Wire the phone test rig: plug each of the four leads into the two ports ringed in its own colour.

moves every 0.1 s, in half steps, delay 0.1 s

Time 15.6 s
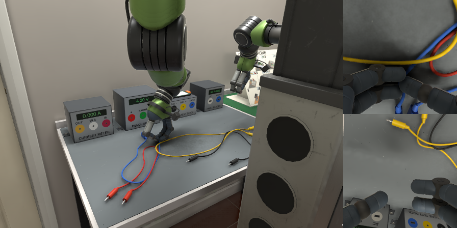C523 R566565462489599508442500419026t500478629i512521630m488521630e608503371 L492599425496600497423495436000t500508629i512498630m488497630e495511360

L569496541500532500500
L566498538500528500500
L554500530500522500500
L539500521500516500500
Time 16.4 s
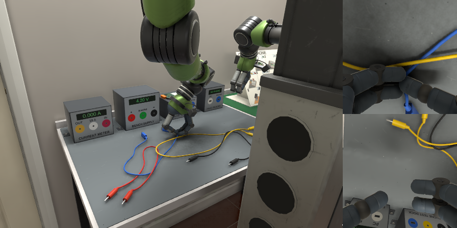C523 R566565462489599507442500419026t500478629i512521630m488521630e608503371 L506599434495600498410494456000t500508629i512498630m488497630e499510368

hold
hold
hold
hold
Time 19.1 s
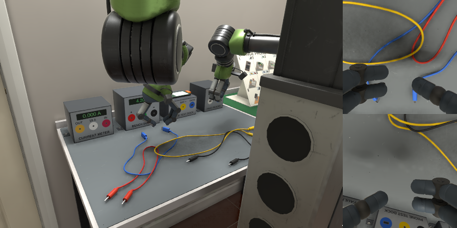C523 R537574455494600506447502415026t500478629i512521630m488521630e606510394 L486579409511599509407514465027t500522629i512479631m488479631e491510325

R368542464497492493500 L420480397512510482500
R368540464498490494500 L423472400513510484500
R368536464498490494500 L428468406511510485500
R373534466500492494500 L441470421509508490500
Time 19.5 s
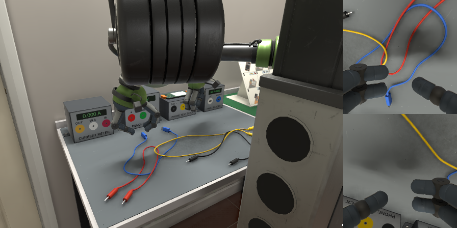C523 R514581449499600506452504412026t500478629i512521630m488521630e588512404 L473575392523596515408526472027t500522629i512479631m488479631e506503309

R381532470498492494500 L456476441506506493500
R404530477498494496500 L472486464503504497500
R432526483498496496500 L486492482501502497500
R463520489499498498500
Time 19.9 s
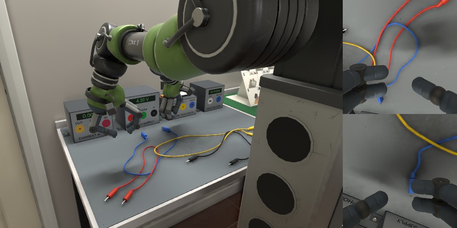C523 R498586445502600505455505411026t500478629i512521630m488521630e570511408 L467572384527595517408530475027t500522629i512479631m488479631e519501311

R484510494
hold
hold
hold
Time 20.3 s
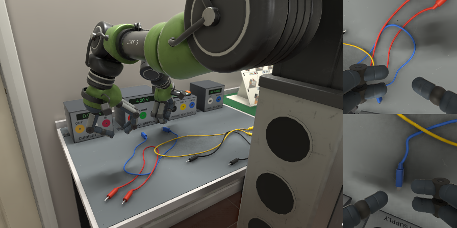C523 R495588444503600505456506411026t500478629i512521630m488521630e567510409 L467572384527595516408531475027t500522629i512479631m488479631e519501311

hold
R504506498500502500500t500505500i500495500m500495500
R507514495500506500500
R510524492500512500500t500505500i500495500m500495500
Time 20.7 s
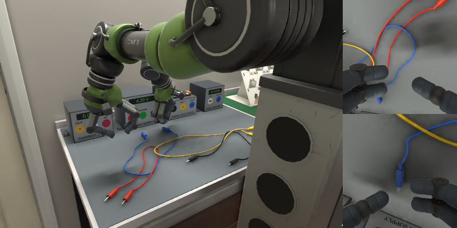C523 R495590443503600505454505411018t500482629i512517630m488517630e567510409 L467572384527595516408531475027t500522629i512479631m488479631e519501311

R511528491500514500500t500502499i500499499m500499499
R511528491500514500500t500507496i500495498m500495498
R508524492501512502500t500502499i500498500m500498500
R503522492t500505498i500496499m500496499
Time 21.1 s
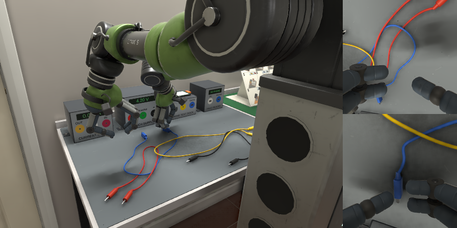C523 R496594442503600505448506415010t500487627i512513629m488513629e565510409 L467572384527595516408531475027t500522629i512479631m488479631e519501311

R498520490500504500500t500497502i500501501m500501501 L502500499
R496518491t500498502i500501501m500501501
R497514493
R502510499
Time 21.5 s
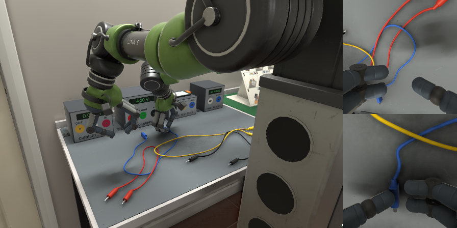C523 R496597441503600505446506416011t500485629i512514630m488514630e563509409 L467572384527595516408531475027t500522629i512479631m488479631e519501311

R506508504
R510508509
R511510511t500499502
R512512512
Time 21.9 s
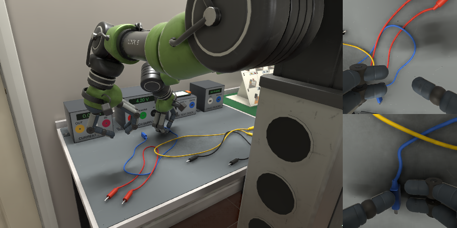C523 R497598442503600505446506416011t500486628i512514630m488514630e563510409 L467572384527595516408531475027t500522629i512479631m488479631e519501311

R512512512t500498502
R513514510t500498502
R509516507t500499502
R506510504
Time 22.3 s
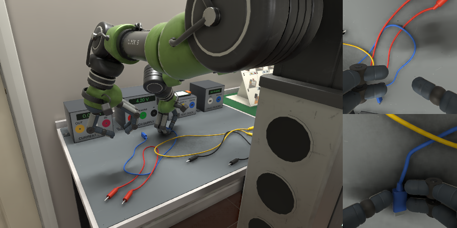C523 R498600444503600505446505416013t500484630i512514630m488514630e564510410 L467572384527595516408531475027t500522629i512479631m488479631e519501311

R503506503t500501500
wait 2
Rt500500501
hold
Ri500495500
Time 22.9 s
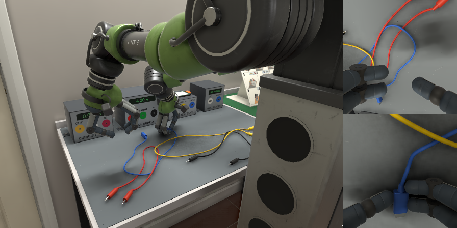C523 R498600444503600505446506416013t500485630i512514630m488515630e564510410 L467572384527595516408531475027t500522629i512479631m488479631e519501311

Rt500499500
Rt500502499i500500499
Rt500505498i500499499m500497499
Rt500508496i500498498m500495498
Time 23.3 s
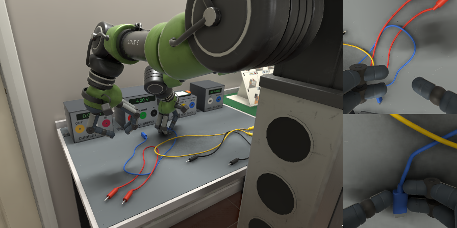C523 R498600444503600505446506416012t500484629i512513630m488515630e564510410 L467572384527595516408531475027t500522629i512479631m488479631e519501311

Ri500496498
Rm500494498
Rt500506497
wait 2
R503496501
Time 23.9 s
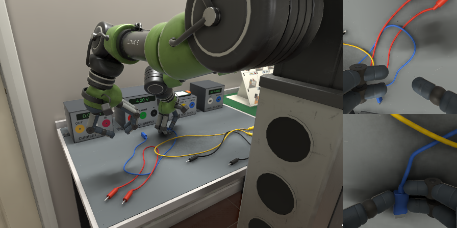C523 R498600444503600505446505416010t500487628i512513630m488514630e564510410 L467572384527595516408531475027t500522629i512479631m488479631e519501311

R505488502
R512466508498502501500
R521442515499504503500
R540426529495506504500
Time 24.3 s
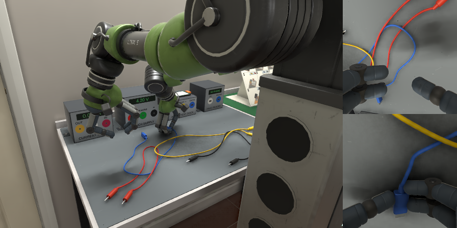C523 R499597445503600504446505416010t500487628i512513630m488514630e567510409 L466572384527595516408531475027t500522629i512479631m488479631e519501311

R560422540494508507500
R584438556492510508500
R600458569490512508500
R610480577490512508500
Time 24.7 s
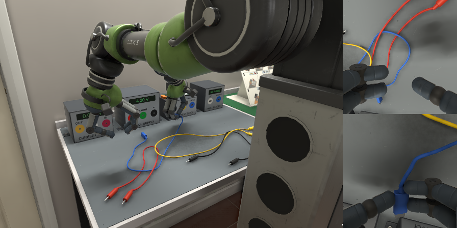C523 R512585454498600499441498419010t500487628i512513630m488514630e580512407 L467572384527595516408531475027t500522629i512479631m488479631e519501311

R614492580491514510500
R614498580491514510500
R615500582492514512500
R615500582492514512500
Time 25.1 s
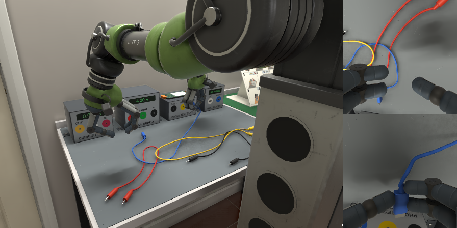C523 R528584466492600494436491424010t500487628i512513630m488514630e589512403 L467572384527595516408531475027t500522629i512479631m488479631e519501311

R616502581492514512500
R616502581492514512500
R614504580491514510500
R609512578493514509500
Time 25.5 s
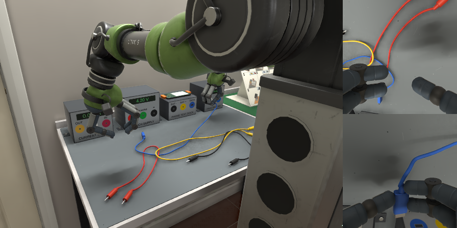C523 R548584479484598489431481430010t500487628i512513630m488514630e588512401 L467572384527595516408531475027t500522629i512479631m488479631e519501311

R595520573495512509500
R572526563496510506500
R545526551498508505500
R519518535
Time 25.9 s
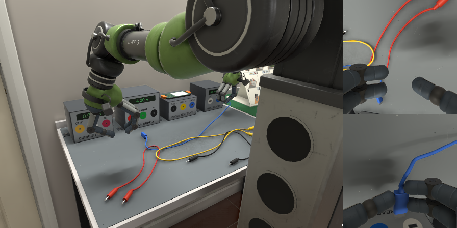C523 R563587491478597487428474436010t500487628i512513630m488514630e585512407 L467572384527595516408531475027t500522629i512479631m488479631e519501311

R505510522
R498504510
hold
hold
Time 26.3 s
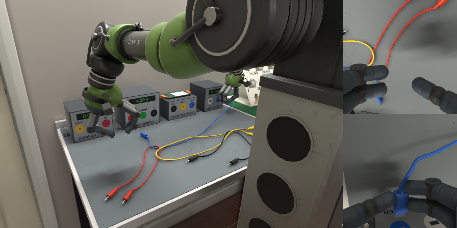C523 R564590495477596487427474437010t500487628i512513630m488514630e585512410 L467572384527595516408531475027t500522629i512479631m488479631e519501311

hold
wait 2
R496498502
R494498507
R490498513
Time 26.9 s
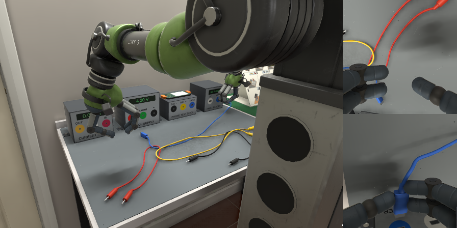C523 R563590496477596487427474437010t500487628i512513630m488514630e585512411 L467572384527595516408531475027t500522629i512479631m488479631e519501311

R489498515498498501500
R487498516
R489496515
R491498515500500500500
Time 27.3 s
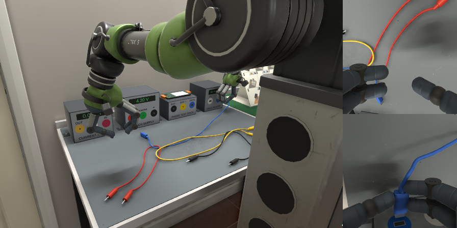C523 R561589499477596486427473437010t500487628i512513630m488514630e584512414 L467572384527595516408531475027t500522629i512479631m488479631e519501311

R492498512
R493498509
R495498509
hold
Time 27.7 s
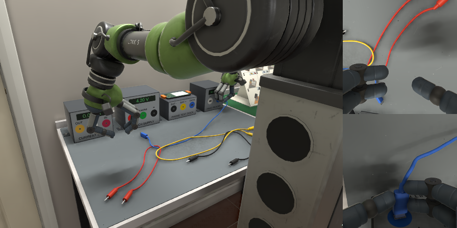C523 R560589500477596486427473437010t500487628i512513630m488514630e583512416 L467572384527595516408531475027t500522629i512479631m488479631e519501311

hold
hold
R496498506t500508496i500494497m500493497
R493498509t500513491i500489494m500489494
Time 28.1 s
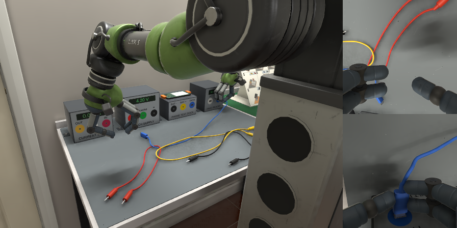C523 R560589500477596486427473437009t500487628i512513630m488514630e583512416 L467572384527595516408531475027t500522629i512479631m488479631e519501311

R491498515t500515489i500487493m500486493
R488498518
R487496521
R486494523
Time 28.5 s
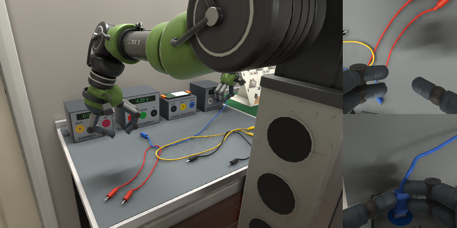C523 R560590501477596486427473437008t500488627i512513630m488514630e583511417 L467572384527595516408531475027t500522629i512479631m488479631e519501311

hold
R488494522
hold
hold
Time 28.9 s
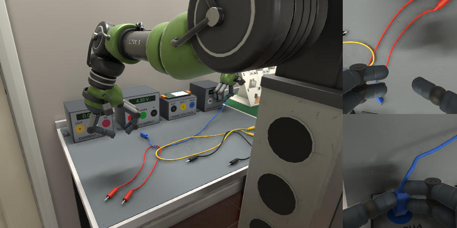C523 R559589502477596486427473437008t500488627i512513630m488514630e582511418 L467572383527595517408531475027t500522629i512479631m488479631e519501311

R489494520
R488492518
R488490518
R485488521
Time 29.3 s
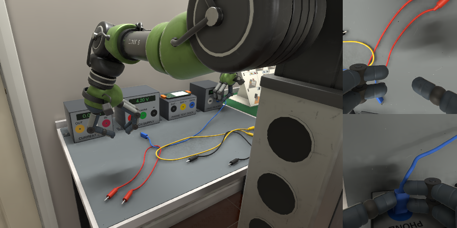C523 R559589502477596485427473437008t500488627i512512630m488514630e582511419 L467572384527595516408531475027t500522629i512479631m488479631e519501311

hold
R486488523
hold
R486488523
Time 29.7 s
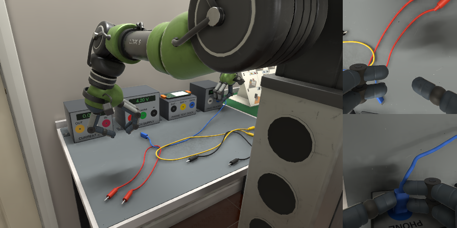C523 R559589502477596485427473437008t500488627i512512630m488514630e582511419 L467572384527595516408531475027t500522629i512479631m488479631e519501311

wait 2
R488490518
R491492515
R495494509
R499496503
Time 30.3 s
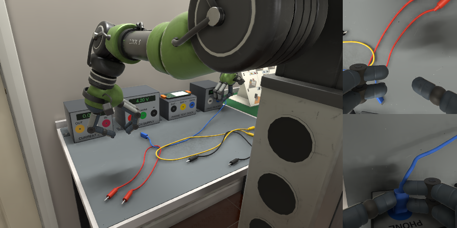C523 R559589502477596485427473437008t500488627i512512630m488514630e582511418 L467572384527595516408531475027t500522629i512479631m488479631e519501311

R501498497
R502500495
R502500495
hold
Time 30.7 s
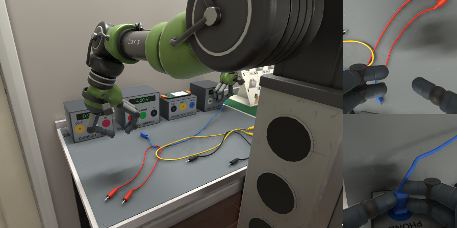C523 R559589502476596486427473437008t500488627i512512629m488514630e583512417 L467572384527595516408531475027t500522629i512479631m488479631e519501311

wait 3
Rt500509494i500493496m500491495
Rt500498499i500502499m500500498
Rt500491502i500508501m500506500
Rt500490502i500509501m500507500
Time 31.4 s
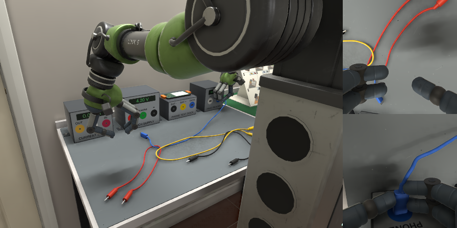C523 R559589501477596486427473437013t500485627i512514629m488516630e583512417 L467572384527595516408531475027t500522629i512479631m488479631e519501311

Rt500491503i500508502m500507501
Rt500496501i500504501m500503501
Rt500499500i500501500
Rt500501500
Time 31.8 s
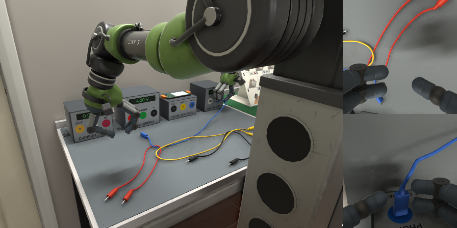C523 R560589501477596486427473437027t500478630i512521630m488521631e583512417 L467572384527595516408531475027t500522629i512479631m488479631e519501311

hold
R500498500 L501498497
R501492497
R500486496
R496476486
R489470474502498499500
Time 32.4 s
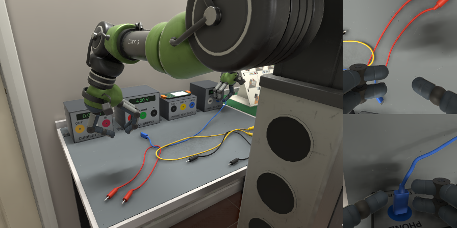C523 R560588501477596486427473437026t500478630i512521630m488521631e583512416 L467572384527595516408531475027t500522629i512479631m488479631e519501311

R466470456503494497500
R440476439504492494500
R413486421505490491500
R397492413507488491500
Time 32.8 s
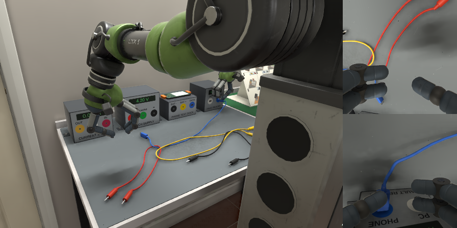C523 R553584494479597487429476434026t500478630i512521630m488521631e584512409 L467572384527595516408531475027t500522629i512479631m488479631e519501311

R391496409507486491500
R390498407505486491500
R390498407506486493500
R388500408508486492500
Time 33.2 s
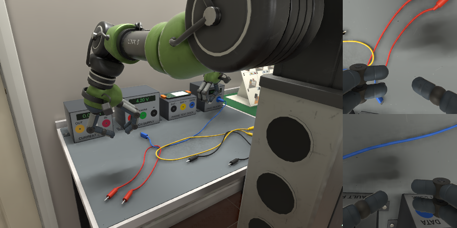C523 R535583479487599490433484428026t500478630i512521630m488521631e585512406 L467572384527595516408531475027t500522629i512479631m488479631e519501311

R388500408508486492500
R388500408508486492500
R388498408506486493500
R387500406506486493500
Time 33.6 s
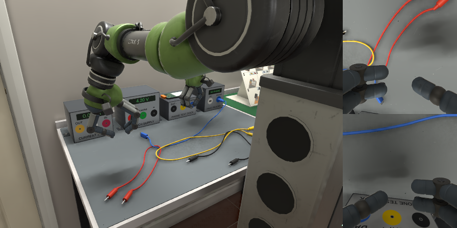C523 R516583463492600495438491422026t500478630i512521630m488521631e581512408 L467572384527595516408531475027t500522629i512479631m488479631e519501311

R388498408508488492500
R388500408508488492500
R388500408508486492500
R391504409508486492500
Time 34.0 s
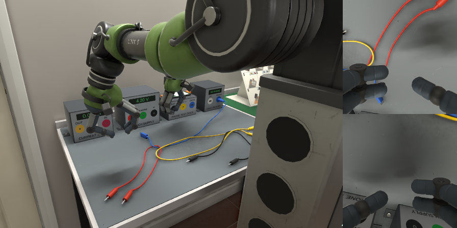C523 R497583448497600499444498417026t500478630i512521630m488521631e568510410 L467572384527595516408531475027t500522629i512479631m488479631e519501311

R397512413506486493500
R409520421507488495500
R430522441505492496500
R453520459504494498500
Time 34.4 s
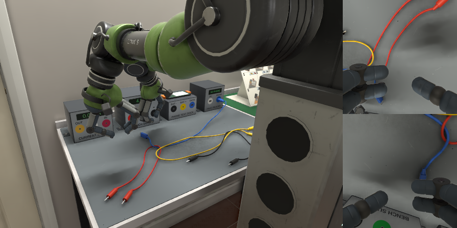C523 R480586434502600504450504413026t500478630i512521630m488521631e551505408 L467572384527595516408531475027t500522629i512479631m488479631e519501311

R476512480
hold
hold
R502498499
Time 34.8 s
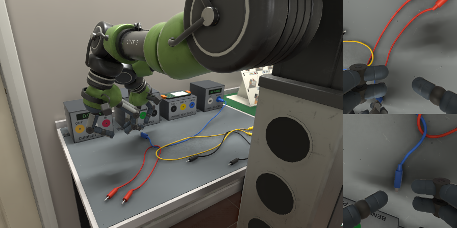C523 R475588430502600505452506412026t500478630i512521630m488521631e547504407 L467572384527595516408531475027t500522629i512479631m488479631e519501311

hold
hold
hold
hold
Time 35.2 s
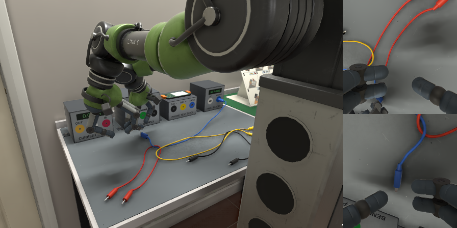C523 R475588430502600505452505412026t500478630i512521630m488521631e546504407 L467572384527595516408531475027t500522629i512479631m488479631e519501311

R504498500 L504498500
hold
hold
hold
hold
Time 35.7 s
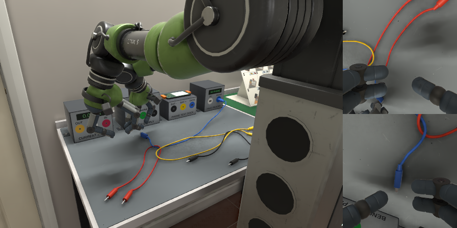C523 R475588430502600505452505412026t500478630i512521630m488521631e547504407 L467572384527595516408531475027t500522629i512479631m488479631e519501311

R504506498500506500500t500505499i500495500m500495499
R505514496500510500500
R508524494500516500500t500505500i500495500m500495500
R510530494499518498500t500501500i500499500m500499500
R510530494499520498500t500507497i500495498m500495498
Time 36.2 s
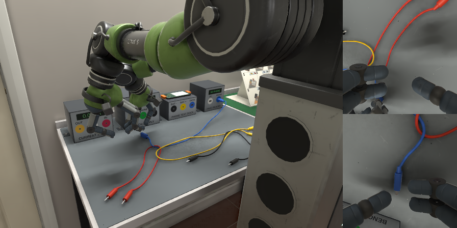C523 R476591430503600505447505415016t500483629i512516630m488516631e544503407 L467572384527595516408531475027t500522629i512479631m488479631e519501311

R508524494500518500500t500502499i500499499m500498499
R503522492t500507497i500495498m500495498
R499520492t500500501i500500501m500500501
R494518492t500504498i500497499m500497499
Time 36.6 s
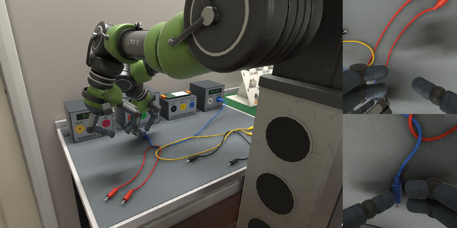C523 R477595429503600504439506421008t500488627i512513629m488513629e540500408 L467572384527595516408531475027t500522629i512479631m488479631e519501311

R497514493t500496502i500501501m500501501
R502510499t500496503i500501501m500501501
R509508505t500494504
R513510510t500494505
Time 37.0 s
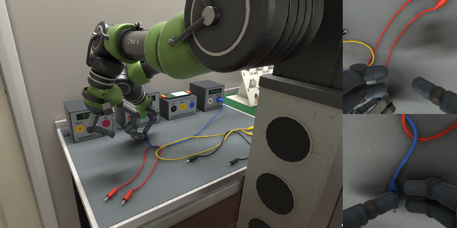C523 R476597428503600505439506421008t500488626i512513630m488513630e538499408 L467572384527595516408531475027t500522629i512479631m488479631e519501311

R514512512t500493506
R516516513
R514520512t500493506
R513520510
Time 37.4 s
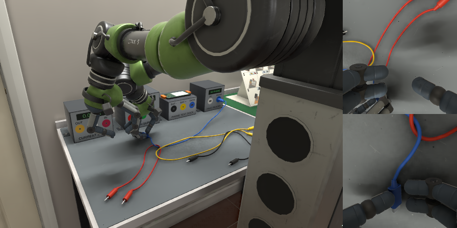C523 R478599430503600505439506421015t500481631i512514630m488514630e540500408 L467572384527595516408531475027t500522629i512479631m488479631e519501311

R508514508t500499501
R507508506t500501500
hold
Rt500501501
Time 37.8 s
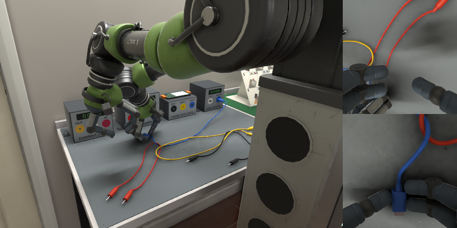C523 R479600431503600505439506421014t500483631i512514630m488514630e539500409 L467572384527595516408531475027t500522629i512479631m488479631e519501311

hold
hold
Rt500500501
Rt500501499i500495500
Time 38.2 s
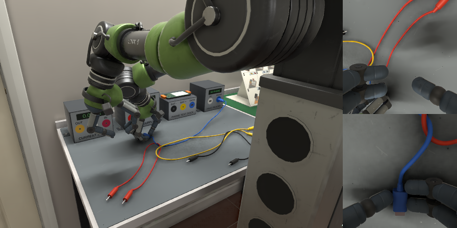C523 R479600431503600505439506421013t500484630i512514630m488514630e539500409 L467572384527595516408531475027t500522629i512479631m488479631e519501311

hold
Rt500503499i500500499
R502504499t500506498i500500499m500497499
Rt500508496i500498498m500495498
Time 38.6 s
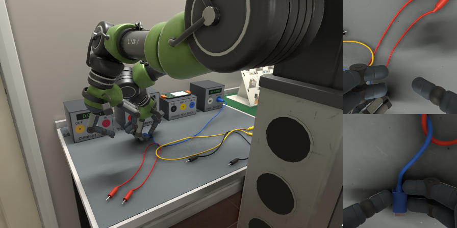C523 R479600431503600505439506421012t500485629i512513630m488514630e539500409 L467572384527595516408531475027t500522629i512479631m488479631e519501311

Rt500508496i500496498m500494498
Ri500495498m500494498
Rm500494498
hold
